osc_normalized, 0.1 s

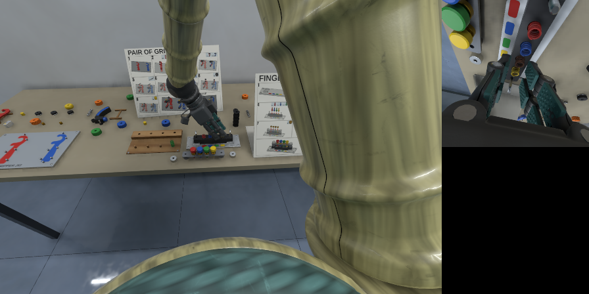R 629 -169 63, -11 -48 -87, 97 -23 1, 26. Base. Head -17 46. Camera 127 -24 512, 66 -20 -72, -29 -96 0

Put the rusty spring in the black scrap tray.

[0.000, 0.000, 0.000, 0.000, 0.000, 0.000, 0.82, 0.000, 0.000, 0.000, 0.000, 0.000]
